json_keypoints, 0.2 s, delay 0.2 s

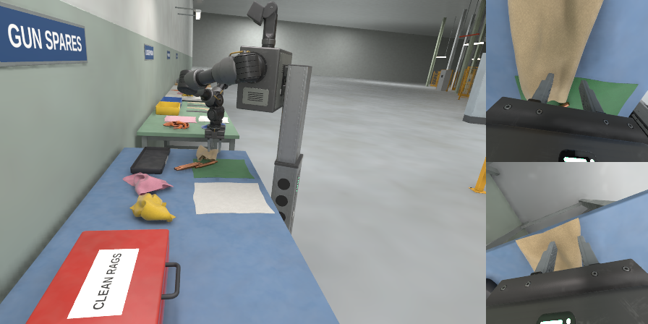R 385 -231 848, 0 0 -100, -95 -32 0, 41. L 336 -90 853, -1 0 -100, -95 -32 0, 50. Base. Camera -291 1475 1351, 26 -91 -32, -95 -30 7
{"right": {"points": [385.1, -231.5, 967.7, 414.0, -221.7, 847.8, 356.4, -241.2, 847.7]}, "left": {"points": [336.4, -90.5, 972.7, 302.7, -101.4, 852.8, 368.8, -79.1, 852.5]}, "base": [0.0, 0.0, 0.000]}

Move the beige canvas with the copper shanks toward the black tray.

{"right": {"points": [381.3, -233.5, 944.9, 410.3, -223.9, 824.9, 352.6, -243.2, 824.9]}, "left": {"points": [333.3, -98.5, 952.4, 299.5, -109.3, 832.5, 365.8, -87.4, 832.2]}, "base": [-0.1, 0.0, 0.000]}
